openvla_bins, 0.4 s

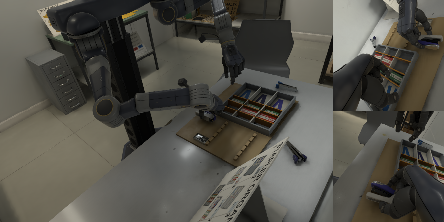R 166 10 931, -7 59 80, 75 -50 43, 22, tips 15 21 124, 15 72 125, 7 44 70, -10 41 63, -21 39 57. L 275 -141 973, 16 78 61, -19 -58 79, 26, tips 15 -18 125, 15 -75 125, 6 -44 74, -10 -40 66, -21 -39 60. Base. Camera 1397, -16 -78 -61

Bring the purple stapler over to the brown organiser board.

128 130 129 128 128 128 19 128 128 128 128 128 128 128 128 128 128 128 128 128 128 128 128 128 128 128 128 128 70 128 128 128 128 128 128 128 128 128 128 128 128 128 128 128 128 128 128
